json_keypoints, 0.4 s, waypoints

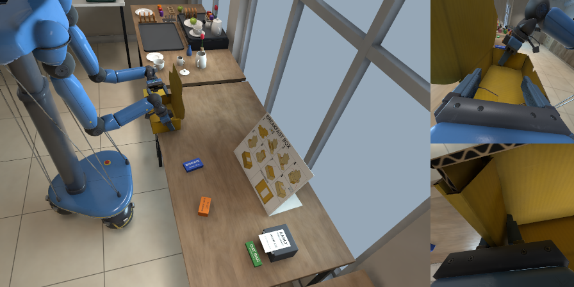R 521 -116 808, 38 1 -93, -2 100 0, 22. L 489 100 870, 16 -98 -15, -99 -16 -2, 87. Base. Camera 329 -1304 1971, 25 63 -73, 96 -28 9
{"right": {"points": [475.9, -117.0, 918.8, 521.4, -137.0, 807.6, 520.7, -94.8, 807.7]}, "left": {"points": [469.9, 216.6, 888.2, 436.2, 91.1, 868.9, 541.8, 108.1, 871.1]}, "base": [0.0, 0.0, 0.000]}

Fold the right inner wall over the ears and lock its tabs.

{"right": {"points": [478.0, -118.4, 921.7, 523.3, -127.4, 810.6, 523.0, -107.4, 810.6]}, "left": {"points": [472.1, 216.8, 877.4, 437.2, 91.2, 858.4, 544.2, 108.3, 858.5]}, "base": [-0.2, -0.1, 0.000]}
